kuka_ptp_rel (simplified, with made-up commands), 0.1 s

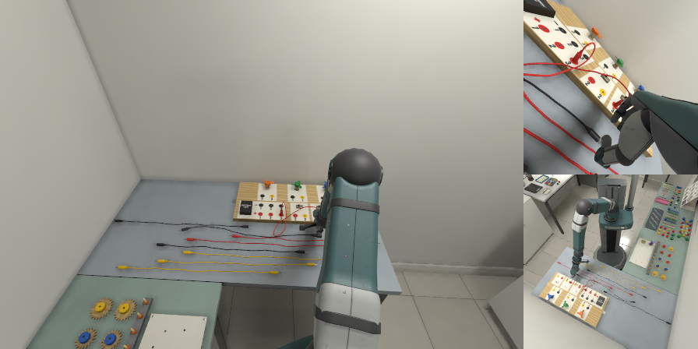R joints 35 52 107 -17 -11, 530 -316 45, -5 -10 -99, 90 -44 0, 16, tips 17 25 106, 17 68 108, 6 43 75. Torso joints 710. Base. Camera 19 141 873, 72 -29 -63, -37 -93 0

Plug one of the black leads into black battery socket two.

PTP_REL {A1 -0.12, A2 0.91, A3 -0.31, A4 -0.43, A5 0.86}
GRIP(13.0)
SET_thumb({thumb_x -1.7, thumb_y -4.4, thumb_z -0.4})
SET_index({index_x -0.7, index_y 0.3, index_z -1.1})
